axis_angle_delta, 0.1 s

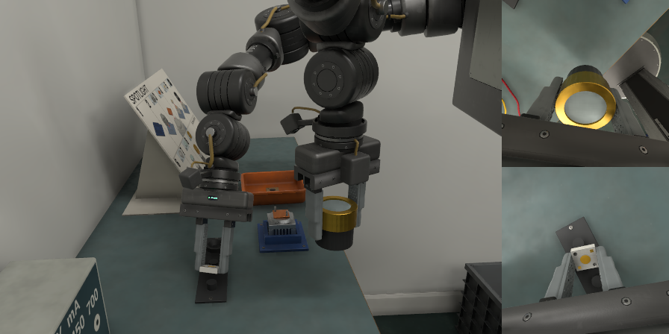R 545 53 31, 6 45 -89, 99 -12 1, 29. L 354 79 125, 0 -1 -100, -82 -58 0, 59. Base. Camera 400 617 414, 12 -93 -35, -99 -12 -3

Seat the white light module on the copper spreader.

right position: -1.2 -1.8 3.3; rotation: -0.87 -0.08 0.49 4.7; gripper: 0.0
left position: 0.0 0.0 0.1; gripper: 4.9
base: 0.0 0.0 0.0
